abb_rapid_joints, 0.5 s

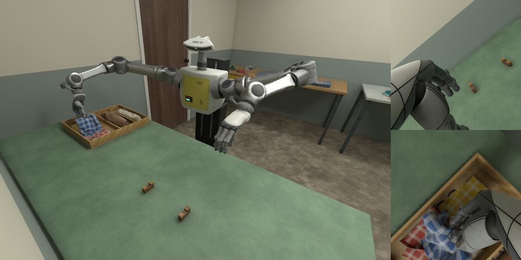R joints 80 81 -92 64 -55 71 -106, 662 -445 923, 1 79 -62, 22 -60 -77, 0, tips 19 52 131, 27 64 136, 6 60 135, -11 55 132. L joints 51 116 -54 134 66 -36 54, 543 442 1024, 20 -2 -98, -97 9 -20, 64, tips 12 -11 134, 25 -91 135, 7 -91 135, -12 -91 131. Torso joints 604. Base. Camera 1074 667 1410, -72 -49 -50, -58 81 3
T_ROB_R: MoveAbsJ [79.8,80.7,-92.3,64.4,-55.0,71.2,-106.3], vmax, fine, tool0;
T_ROB_R: g_MoveTo 0.0;
T_ROB_R: Set_thumb [19.1,52.2,131.2];
T_ROB_R: Set_index [27.5,63.5,136.0];
T_ROB_R: Set_middle [5.9,60.4,135.1];
T_ROB_R: Set_ring [-11.2,55.2,131.7];
T_ROB_L: MoveAbsJ [51.0,115.6,-54.3,134.0,66.5,-35.7,53.9], vmax, fine, tool0;
T_ROB_L: g_MoveTo 64.1;
T_ROB_L: Set_thumb [12.0,-10.6,134.0];
T_ROB_L: Set_index [25.2,-91.2,135.2];
T_ROB_L: Set_middle [6.8,-90.7,135.3];
T_ROB_L: Set_ring [-11.6,-91.4,131.1];
Set_torso [604.3];
Set_base [0.0,0.0,0.0];

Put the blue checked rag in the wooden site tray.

T_ROB_R: MoveAbsJ [78.6,80.4,-92.2,60.9,-54.9,72.4,-109.5], vmax, fine, tool0;
T_ROB_R: Set_thumb [21.1,72.2,121.0];
T_ROB_R: Set_index [22.4,44.1,127.9];
T_ROB_R: Set_middle [5.7,51.9,130.9];
T_ROB_R: Set_ring [-11.2,55.1,131.7];
T_ROB_L: g_MoveTo 64.3;
T_ROB_L: Set_thumb [11.8,-10.3,134.0];
T_ROB_L: Set_index [25.2,-91.4,135.2];
T_ROB_L: Set_middle [6.8,-90.3,135.3];
T_ROB_L: Set_ring [-11.6,-91.0,131.1];
